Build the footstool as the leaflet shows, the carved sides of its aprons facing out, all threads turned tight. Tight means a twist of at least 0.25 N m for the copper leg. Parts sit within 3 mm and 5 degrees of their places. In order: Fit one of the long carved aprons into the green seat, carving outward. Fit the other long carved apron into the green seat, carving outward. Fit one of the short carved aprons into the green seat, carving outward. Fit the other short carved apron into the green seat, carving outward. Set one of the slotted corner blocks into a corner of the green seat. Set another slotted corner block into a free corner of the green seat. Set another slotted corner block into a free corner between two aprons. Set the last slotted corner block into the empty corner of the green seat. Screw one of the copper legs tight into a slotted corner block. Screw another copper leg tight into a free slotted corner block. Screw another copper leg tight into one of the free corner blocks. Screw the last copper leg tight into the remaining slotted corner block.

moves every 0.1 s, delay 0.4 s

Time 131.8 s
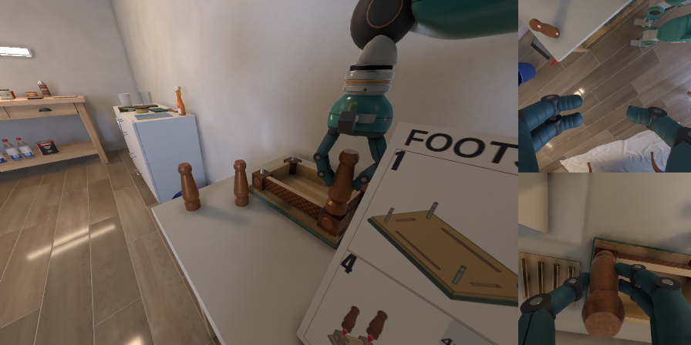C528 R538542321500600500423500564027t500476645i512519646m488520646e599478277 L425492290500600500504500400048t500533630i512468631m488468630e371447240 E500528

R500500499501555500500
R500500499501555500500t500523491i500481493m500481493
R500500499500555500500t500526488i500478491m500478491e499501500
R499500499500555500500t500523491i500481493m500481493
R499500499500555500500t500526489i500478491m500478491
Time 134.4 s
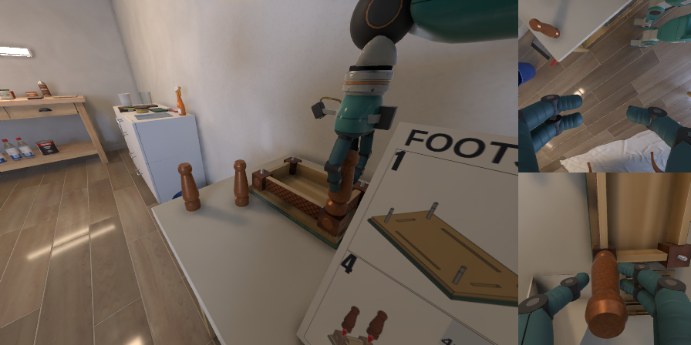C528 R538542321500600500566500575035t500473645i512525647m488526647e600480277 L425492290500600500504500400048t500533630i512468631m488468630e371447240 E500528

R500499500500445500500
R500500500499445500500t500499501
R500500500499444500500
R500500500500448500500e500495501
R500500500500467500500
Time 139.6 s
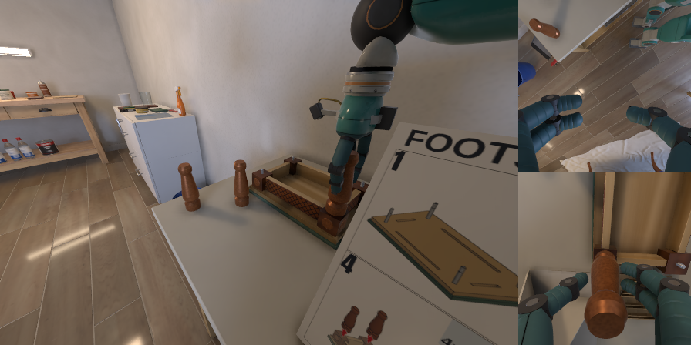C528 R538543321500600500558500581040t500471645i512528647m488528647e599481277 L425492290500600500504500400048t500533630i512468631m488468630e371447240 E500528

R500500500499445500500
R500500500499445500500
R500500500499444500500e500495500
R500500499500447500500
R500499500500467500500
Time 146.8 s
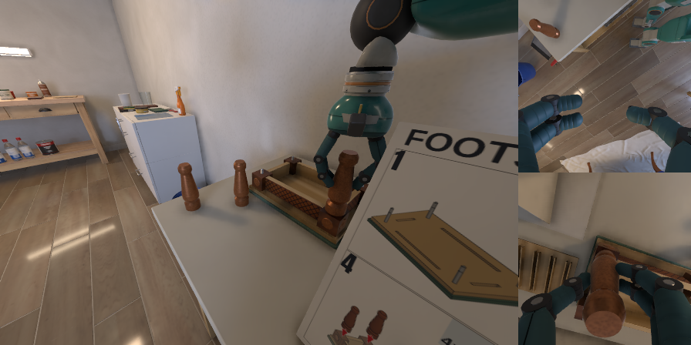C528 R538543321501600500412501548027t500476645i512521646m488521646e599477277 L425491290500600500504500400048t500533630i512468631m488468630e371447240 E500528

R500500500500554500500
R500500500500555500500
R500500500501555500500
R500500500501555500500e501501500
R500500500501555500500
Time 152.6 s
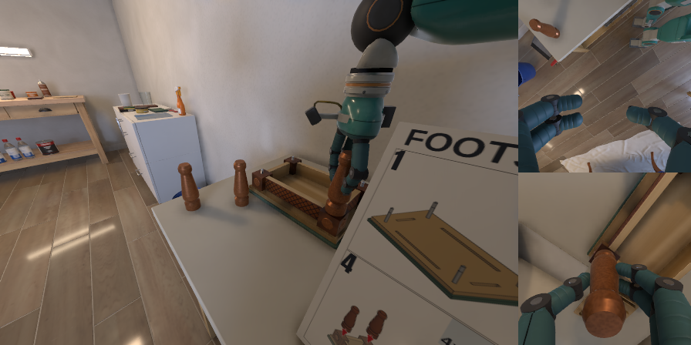C528 R539543321500600499525501597027t500476645i512521646m488520646e600480277 L425491290500600500504500400048t500533630i512468631m488468630e371447240 E500528

R500500501501555500500e500501500
R500500502501555499500
R500500502500552499500
R501500502500533500500
R501500502501512500500
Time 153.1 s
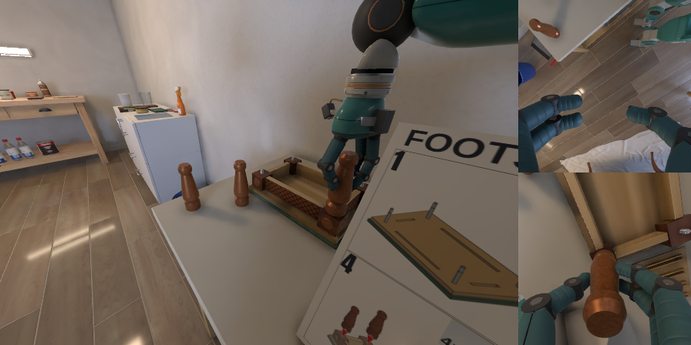C528 R539543321499600500595501531026t500477644i512521646m488520646e600482277 L425492290500600500504500400048t500533630i512468631m488468630e371447240 E500528

hold
R501500501500500500500
hold
Rt500523491i500481493m500481493
Rt500508498i500493498m500493498
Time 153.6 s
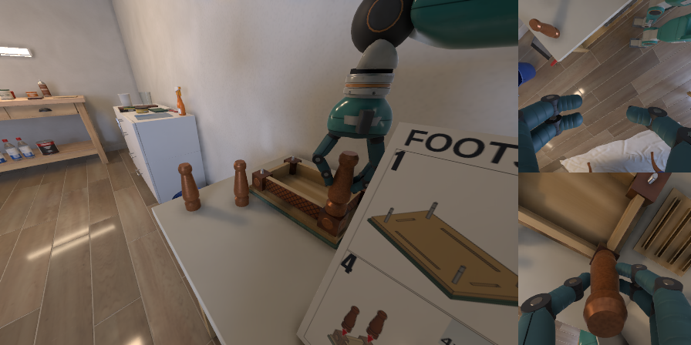C528 R538543321500600500596500472026t500477644i512521646m488520646e600483277 L425492290500600500504500400048t500533630i512468631m488468630e371447240 E500528

R501500502500498500500t500499500i500501500m500501500
R501500501500489500500t500498500i500502500m500502500
R500500501500478500500t500497500i500503500m500503500
R500500501500464500500t500497500i500503500m500503500
R500500500500452500500
R500500500500446500500t500500499i500503500m500502500e500493501
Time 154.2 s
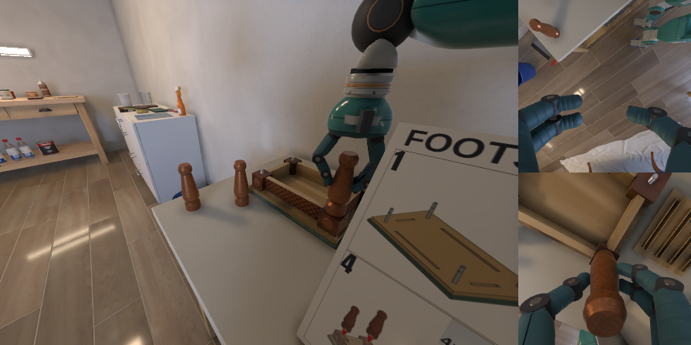C528 R539543321499600500597500475030t500475645i512522647m488521647e600483277 L425492290500600500504500400048t500533630i512468631m488468630e371447240 E500528

R500500500499444500500t500501500m500504500
R501500500499444500500t500500501i500502500
R500501500500445500500t500499501
R500500500500444500500
R500499500499444500500e500494501
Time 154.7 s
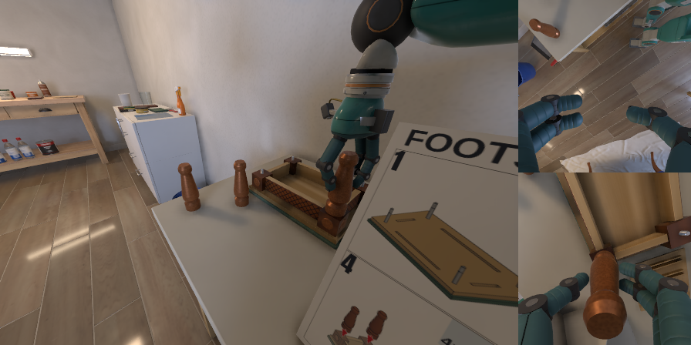C528 R539543321500600500586500551036t500472644i512526647m488525647e600482277 L425492290500600500504500400048t500533630i512468631m488468630e371447240 E500528

R500500500499444500500
R500500500500444500500
R500500500500444500500
R500500500499444500500
R500500500499444500500e500494501
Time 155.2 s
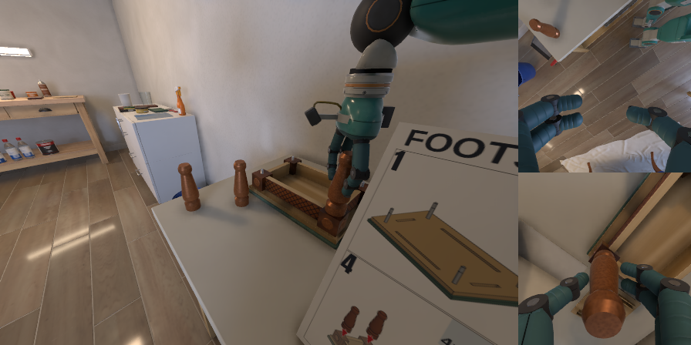C528 R539543321500600500501500600039t500472645i512528647m488528647e599480277 L425492290500600500504500400048t500533630i512468631m488468630e371447240 E500528

R500500500499448500500
R500500500500468500500
R500500500500488500500
hold
hold
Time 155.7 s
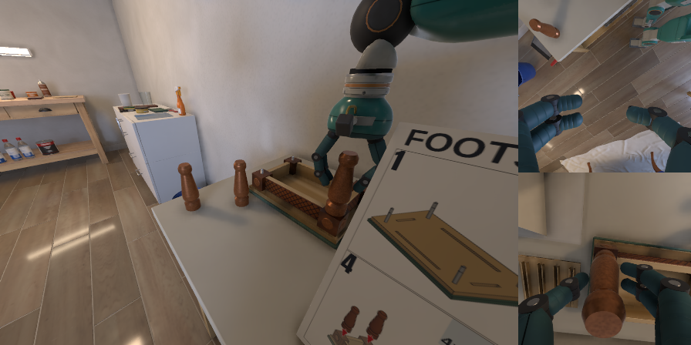C528 R539543321500600500415500552039t500472645i512528647m488528647e599478277 L425492290500600500504500400048t500533630i512468631m488468630e371447240 E500528

Rt500504500i500496500m500495500
Rt500505500i500495500
Ri500495500m500495500
Rt500499500i500495500m500494500
R499500500500501500500t500499500i500499500m500495500
Rt500502500m500499500
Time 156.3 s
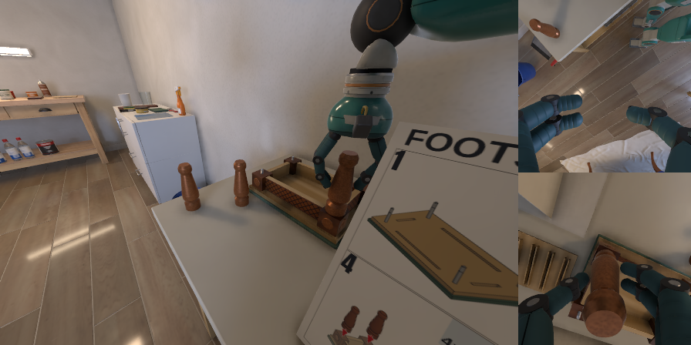C528 R539543321500600500406500535038t500472645i512527647m488527647e600477277 L425491290500600500504500400048t500533630i512468631m488468630e371447240 E500528

Rt500515496i500491497m500492497
R501500500500503500500t500526490i500482493m500483493
R500500500500512500500
R500500500500524500500t500524490i500481493m500482493
R499499500501538500500
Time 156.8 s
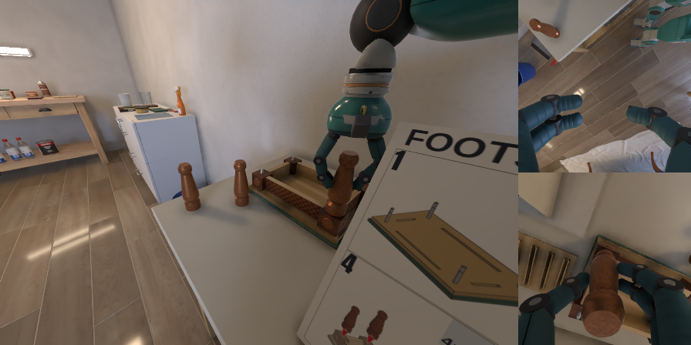C528 R538543321500600500407500536031t500474646i512523647m488521647e599477278 L425491290500600500504500400048t500533630i512468631m488468630e371447240 E500528

R499499500501549500500t500525489m500482493
R499500500501553500500i500480493m500481493e500501500
R499500500501555500500t500528487i500478492m500479492
R499499501501555500500t500531485i500476491m500476491
R499500501500555501500t500532484i500475490m500476490
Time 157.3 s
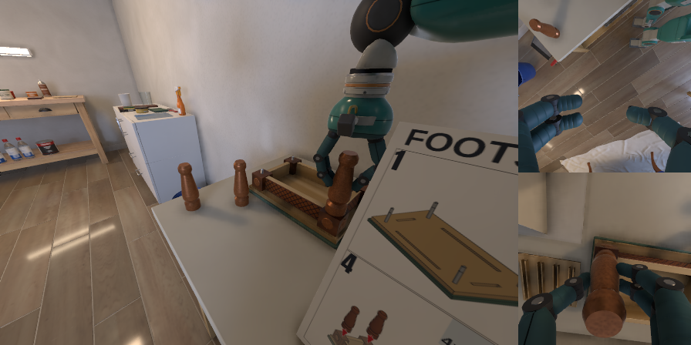C528 R539543321501600500424501565027t500477645i512521646m488520646e599478277 L425491290500600500504500400048t500533630i512468631m488468630e371447240 E500528

R499500501501556501500e500502499
R500500501501555500500
R500500501501555500500
R500500502500555500500
R500500502500555500500
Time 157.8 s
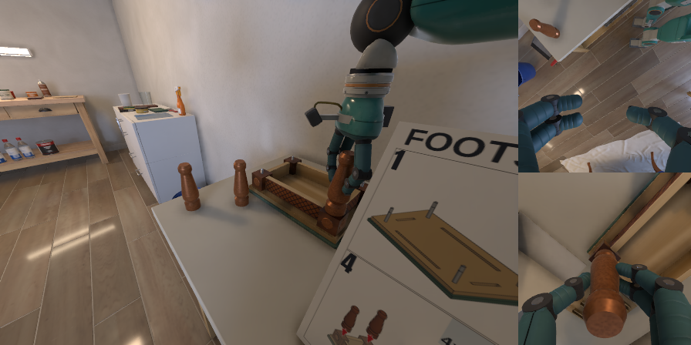C528 R539543321500600499514501599026t500477645i512521646m488520646e600480277 L425491290500600500504500400048t500533630i512468631m488468630e371447240 E500528

R500500502501555499500e500501501
R500500502501555499500
R501500502501551499500
R501500502501533500500
hold
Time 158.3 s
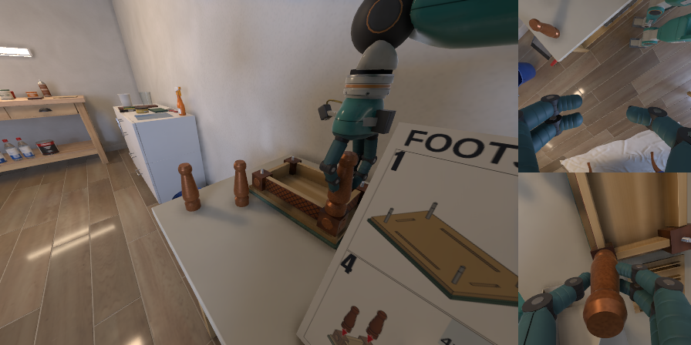C528 R538543321499600499591501540026t500477645i512521646m488520646e600482277 L425492290500600500504500400048t500533630i512468631m488468630e371447240 E500528

hold
hold
Rt500517494i500487496m500487496
R502499501500498500500t500499500i500499500m500499500
R502500501500490500500t500499500i500501500m500501500
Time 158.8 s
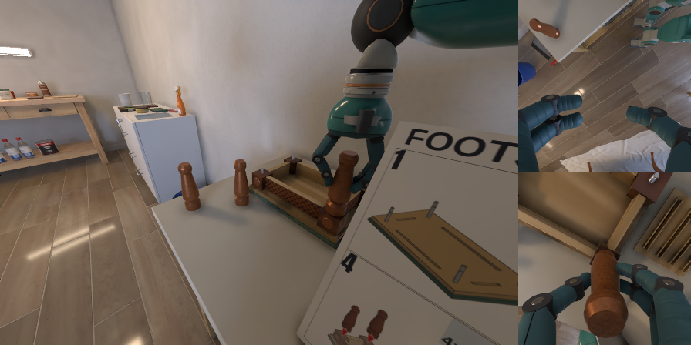C528 R538543321499600500596501472026t500477645i512521646m488520646e600483277 L425491290500600500504500400048t500533630i512468631m488468630e371447241 E500528

R501500501500479500500t500498500i500503500m500502500
R500500501500464500500t500498500i500504500m500504500
R500500500500451500500t500497500i500504500e499494501
R501500500500446500500m500503500
R501500500500444500500t500499500i500502500m500503500
R500501500499444500500
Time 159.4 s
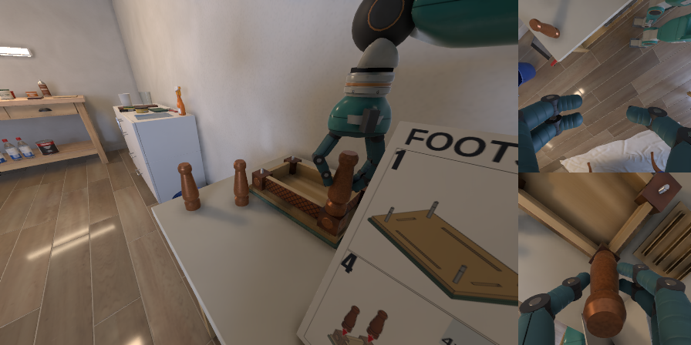C528 R538543321499600500600501494032t500474645i512524647m488523647e600483277 L425491290500600500504500400048t500533630i512468631m488468630e371447240 E500528

R500500500499445500500e499494502
R500500500500444500500t500499500
R500500499500444500500
R500499500500444500500
R500500500499444500500
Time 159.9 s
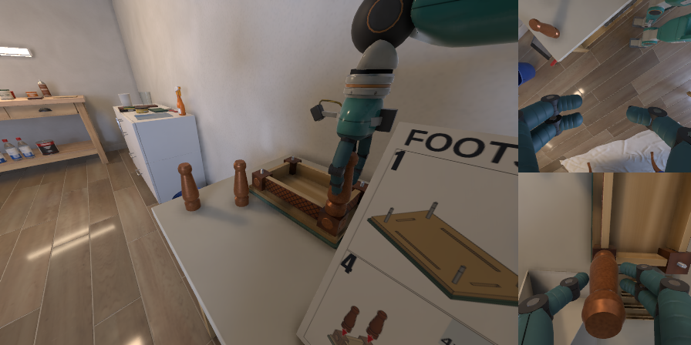C528 R539543321500600500559501581038t500472645i512527647m488527647e600481277 L425492290500600500504500400048t500533630i512468631m488468630e371447240 E500528

R500500500499444500500e499495501
R499500500500444500500
R499499500500445500500
R500501499499449500500
R500500500499467500500
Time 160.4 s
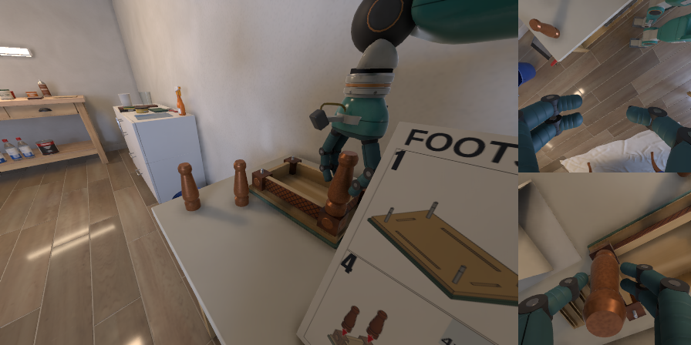C528 R539543321500600500461500592039t500471645i512527647m488527647e600479277 L425491290500600500504500400048t500533630i512468631m488468630e371447240 E500528

R500500500500488500500
hold
hold
Rt500504500i500496500m500495500
Rt500505500i500495500m500494500
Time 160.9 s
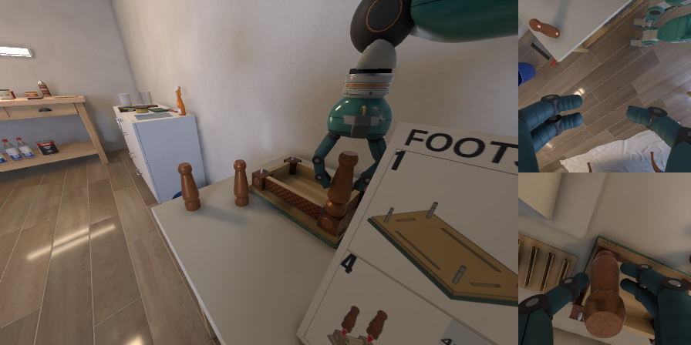C528 R538543321500600500407500536039t500471645i512527647m488527647e599478277 L425492290500600500504500400048t500533630i512468631m488468630e371447240 E500528

Ri500495500m500494500
Rt500499500i500495500m500494500
R500500500500501500500t500499500i500495500m500499500
Ri500498500
Rt500513496i500492497m500489496
R501500500500503500500t500523492i500484494m500481493
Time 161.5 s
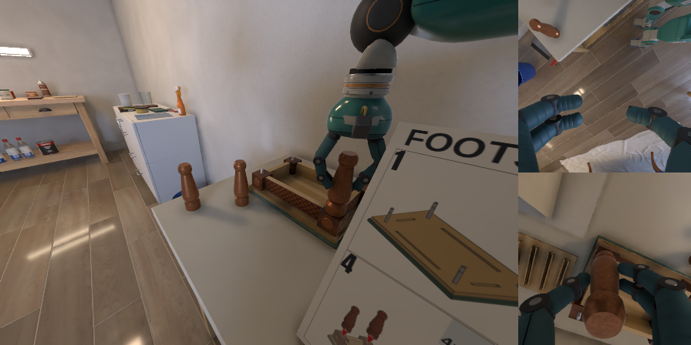C528 R538543321500600500407500536032t500474645i512523647m488523647e600478277 L425491290500600500504500400048t500533630i512468631m488468630e371447240 E500528

R501500500500512500500t500524491i500482493m500480493
R500500500500524500500e500498500
R500500500500538500500
R500500500500549500500
R500500500501554500500
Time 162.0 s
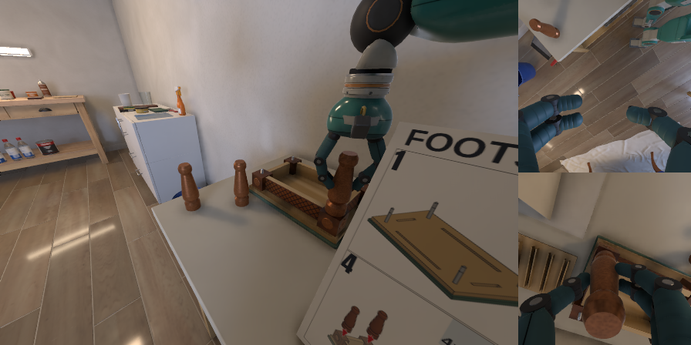C528 R538543321500600500407500538028t500476645i512520646m488521647e600478277 L425492290500600500504500400048t500533630i512468631m488468630e371447240 E500528

R500500500501554500500
R500500500500554500500e500501500
R500500500500555500500
R500500500500555500500
R500500500501555500500
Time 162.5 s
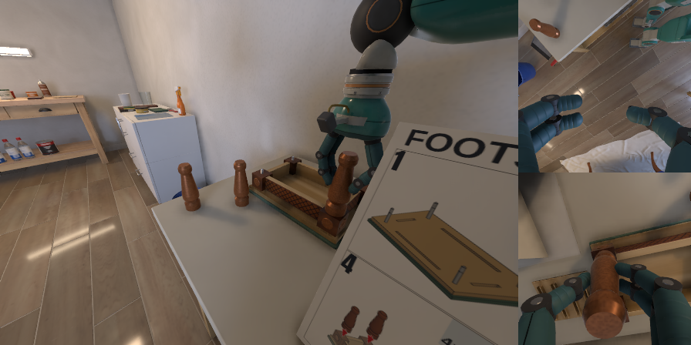C528 R538543321500600500456500590027t500476645i512520646m488521647e600479277 L425492290500600500504500400048t500533630i512468631m488468630e371447240 E500528

R500500500501555499500
R500500500500555500500e500502500
R500500500500555500500
R500500499501555500500
R500500499501554500500
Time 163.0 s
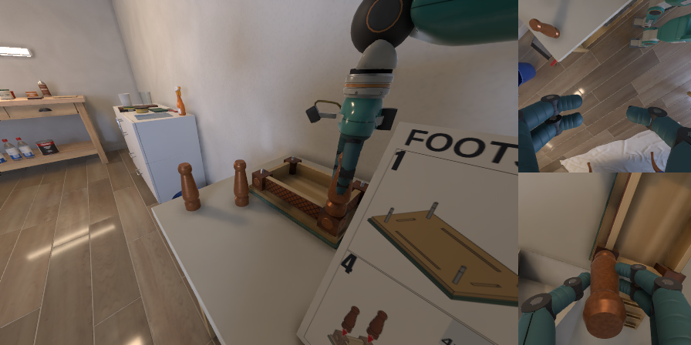C528 R538543321500600500552500585027t500476645i512520646m488521647e600480277 L425492290500600500504500400048t500533630i512468631m488468630e371447240 E500528

R500500500500551500500t500523491i500481493m500479493
R500500500500532499500i500482493m500480493
R500500499500512499500t500522491m500481493
Re501496500
Rt500523490i500481492m500480492
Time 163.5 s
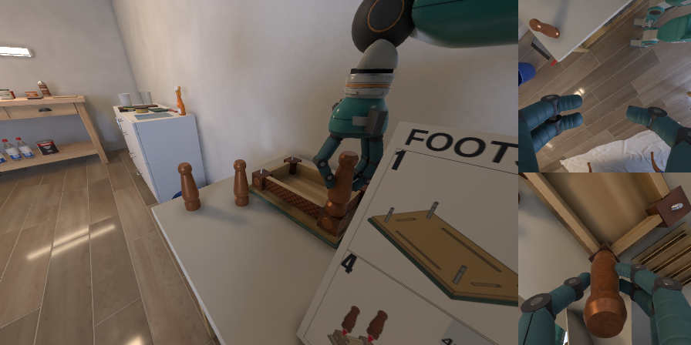C528 R538543321499600500600501501027t500476645i512520646m488521647e600483276 L425491290500600500504500400048t500533630i512468631m488468630e371447240 E500528

Rt500526489i500479492m500477491
Rt500521492i500483494m500482494
Rt500507498i500494498m500494498
R500500500500498500500t500499500i500501500m500501500
R500500500500490500500t500498500i500502500m500502500
